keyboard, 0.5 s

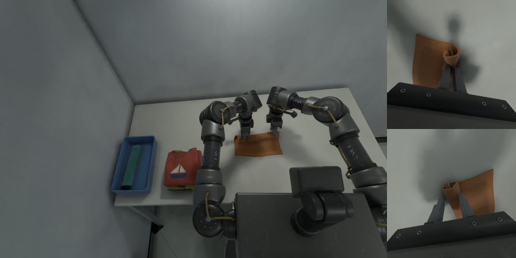R 298 1039 639, -1 98 -21, -4 -21 -98, 34. L 138 1047 623, -2 98 -22, 3 22 97, 8. Base. Camera 1074, -12 83 55, 99 14 0

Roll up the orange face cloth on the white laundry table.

R> f14 s2 x7 L> x3
